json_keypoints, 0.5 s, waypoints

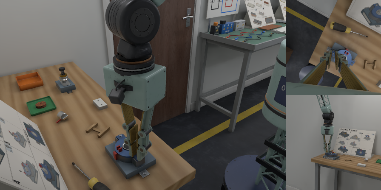R 820 -68 72, 0 0 -100, 35 -94 0, 14. Base. Camera 1042 317 487, -47 -74 -49, -84 54 -2
{"arm": {"points": [820.0, -67.6, 191.9, 813.9, -52.0, 71.9, 825.7, -83.5, 71.9]}, "base": [0.0, 0.0, 0.000]}

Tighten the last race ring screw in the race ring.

{"arm": {"points": [820.6, -75.1, 218.4, 808.7, -62.2, 98.5, 831.2, -87.3, 98.3]}, "base": [-0.2, 0.0, 0.000]}
